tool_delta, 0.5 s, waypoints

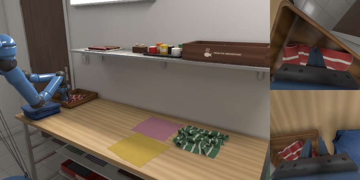R -589 635 1766, 11 98 14, -56 18 -81, 24. L -695 702 1963, 0 100 0, 18 0 98, 5. Base. Camera 724, -1 30 95, 100 2 0

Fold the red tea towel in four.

R500499501 L501499504500500500495 B500500500
